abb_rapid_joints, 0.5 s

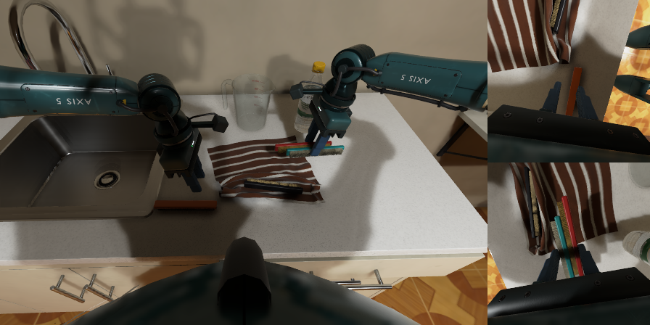R joints 91 37 -100 82 -82 75 -51, 534 -174 999, 0 14 -99, 100 9 1, 37. L joints 97 37 -109 106 -82 67 -27, 426 105 991, -5 -16 -99, -100 6 4, 30. Torso joints 478. Base. Head 0 48. Camera 108 0 1404, 67 0 -74, 0 -100 0
T_ROB_R: MoveAbsJ [90.8,36.7,-100.0,81.8,-81.9,74.9,-51.5], vmax, fine, tool0;
T_ROB_R: g_MoveTo 36.9;
T_ROB_L: MoveAbsJ [97.0,36.6,-109.1,105.7,-81.9,66.5,-27.3], vmax, fine, tool0;
T_ROB_L: g_MoveTo 30.2;
Set_torso [477.6];
Set_base [0.0,0.0,0.0];
Set_head [0.1,48.0];

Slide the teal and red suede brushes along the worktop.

T_ROB_R: MoveAbsJ [90.1,52.2,-101.1,86.2,-82.1,74.4,-58.8], vmax, fine, tool0;
T_ROB_R: g_MoveTo 33.2;
T_ROB_L: MoveAbsJ [94.6,24.7,-107.2,97.2,-82.8,65.8,-26.4], vmax, fine, tool0;
T_ROB_L: g_MoveTo 27.2;
Set_torso [480.2];
Set_base [0.2,0.2,0.0];
Set_head [0.1,47.9];
